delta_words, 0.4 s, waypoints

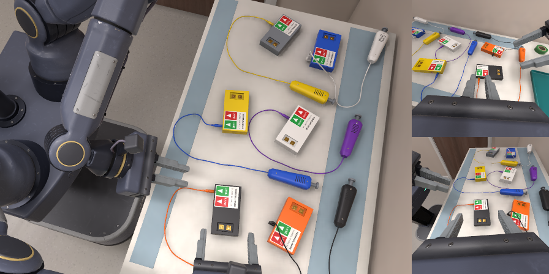R 44 697 62, 7 62 78, 100 0 -9, 77. L -44 699 182, 81 58 -7, -8 0 -100, 20. Base. Camera 1626, 1 94 35, 100 -1 0

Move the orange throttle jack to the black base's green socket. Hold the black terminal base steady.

R right 1 up 3 near 1 tipaway 0 L left 1 up 3 tipaway 0 B500500500
